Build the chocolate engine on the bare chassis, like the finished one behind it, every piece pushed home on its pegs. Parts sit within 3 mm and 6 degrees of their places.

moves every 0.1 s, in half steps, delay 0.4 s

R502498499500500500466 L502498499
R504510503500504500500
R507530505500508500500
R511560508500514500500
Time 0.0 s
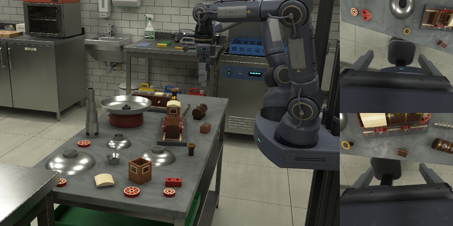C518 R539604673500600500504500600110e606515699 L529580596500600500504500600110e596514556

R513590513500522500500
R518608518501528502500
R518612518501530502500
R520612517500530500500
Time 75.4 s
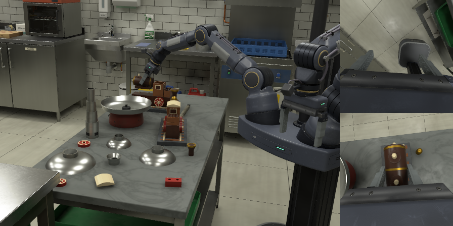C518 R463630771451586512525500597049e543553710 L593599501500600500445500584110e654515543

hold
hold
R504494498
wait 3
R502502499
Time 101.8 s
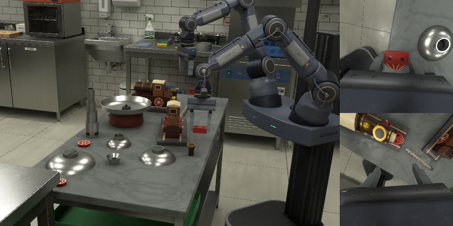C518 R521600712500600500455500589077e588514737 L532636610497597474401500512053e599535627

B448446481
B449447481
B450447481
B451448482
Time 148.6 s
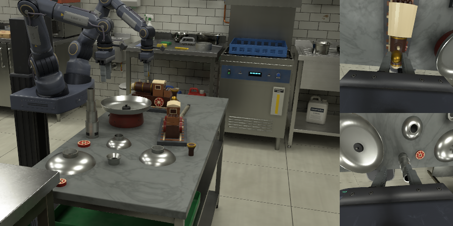C518 R431600661500600500479500402046e354522663 L469619770500600500477500403024e413521808

hold
hold
L500502500
L502506499
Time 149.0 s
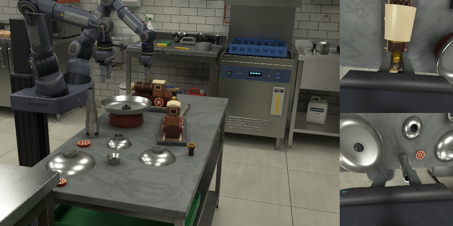C518 R430600661500600500479500402046e354522663 L470622769501600500477500403024e415522806

L503510501
L501512502
L498518501
L498522501
L498526501
L498526501
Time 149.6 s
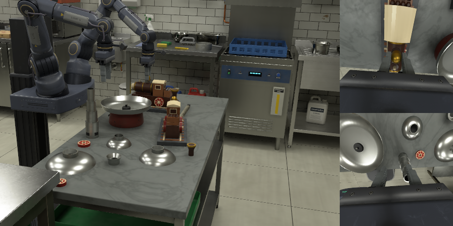C518 R430600661500600500479500402046e354522663 L471624769501600500477500403024e416522806

L498522501
L498522501
hold
hold
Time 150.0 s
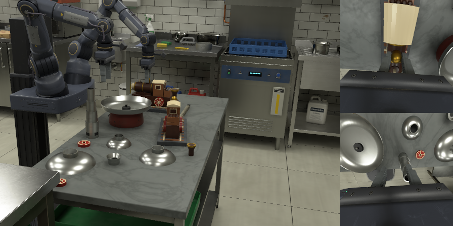C518 R430600661500600500479500402046e354522663 L470627769501600500477500403024e417523805

L498508501
L498496501
L498494501
hold
hold
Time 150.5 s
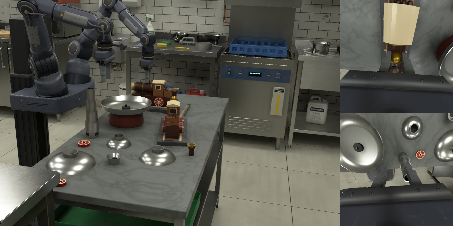C518 R430600661500600500479500402046e355522663 L470627769501600500477500403024e417524805

hold
L498498501500502500514
hold
R498500501 L498500501500500500500
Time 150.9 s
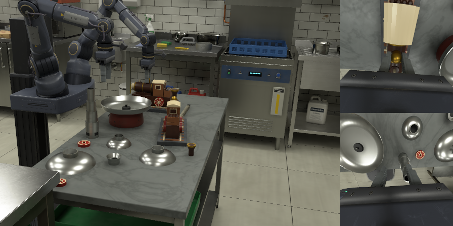C518 R431600661500600500479500402046e354522663 L470627769500600500477500403024e417523805

hold
hold
L498498501
hold
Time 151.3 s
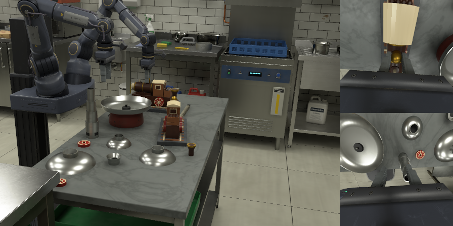C518 R430600661500600500479500402046e354522663 L470627769500600500476500403024e417523805

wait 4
L499500503
hold
hold
hold
L496478502
L496456506
L495444525
L491446549
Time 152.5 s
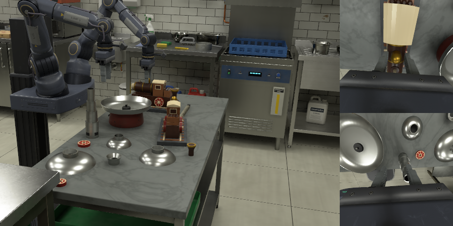C518 R431600661500600500479500402046e354522663 L471627769500600500477500403038e417523805

L488450582500498500500
L484454607
L482454619
L481456617501498502500
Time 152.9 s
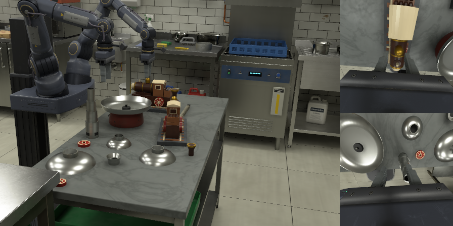C518 R431600661500600500479500402046e354522663 L470618772501600500477500403038e413521808

L482456615
L483458607500498500500
L486468583500498500500
L490480556
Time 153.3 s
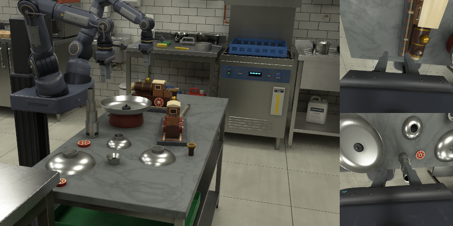C518 R430600661500600500479500402046e354522663 L467608795501600500478500403038e402516821

L496490527
L497496508
L498498501
hold
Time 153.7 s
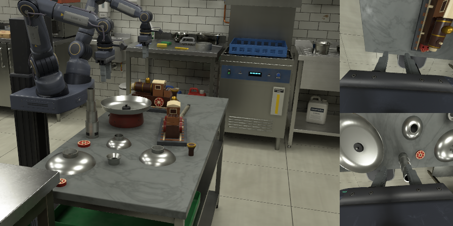C518 R430600661500600500479500402046e354522663 L464601815500600500479500402038e392515829

hold
B497494505
B492485515
B486473526
B481464534
B477456542
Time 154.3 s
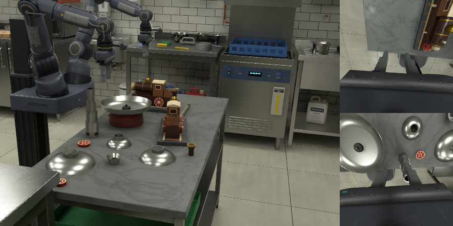C518 R431600661500600500479500402046e354522663 L464600817500600500479500402038e391515830

B475449548
B473444553
B472442555
B472444554
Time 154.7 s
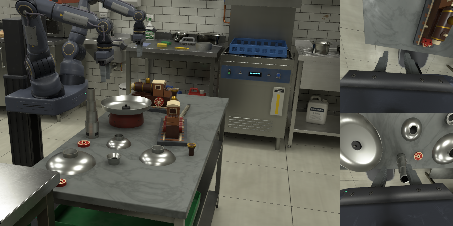C518 R430600658500600500486500401046e354522655 L452600817500600500486500401038e378515824

B473445553
B476450548
B479458540
B483467532
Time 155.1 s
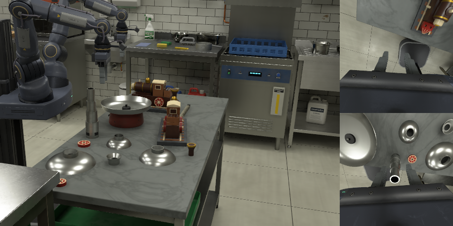C518 R429600651500600500501500400046e355522637 L426600811500600500502500400038e353515808

B488477523
B494488512
hold
hold
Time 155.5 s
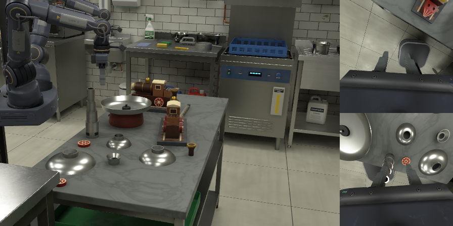C518 R430600645500600501516501401046e358522620 L404600803500600500516500401038e332515789

hold
hold
hold
R513508495501502497512 L488498513500498500500
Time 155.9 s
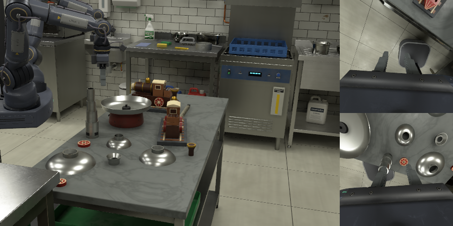C518 R430600644500600500520500402046e360522615 L397600800500600500521500402038e326515783

R535518489501506493500 L479500529500494500500
R562530480502510486500 L466500548500488500500
R583540474503512480500 L457498565500486500500
R596548467503514479500 L449498573500484500500
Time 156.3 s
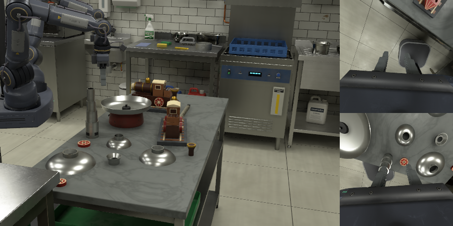C518 R430600644500600500520500402046e360522616 L397600801500600500520500402038e326515783

R602550466502516477500 L449498573500484500500
R602548466501516475500 L461498556500488500500
R605550465501516475500e557552484 L472498537500492500500
R604550463501516475500e556556487 L486498516
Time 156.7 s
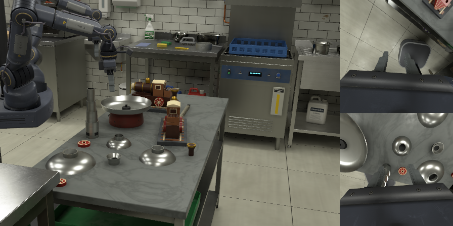C518 R443606640509600502514500401058e367527613 L391600810500600500528500404038e323514783

R602550462499516476500e555554494
R604550463498516474500
R604548465498516474500
R603548464496516475500
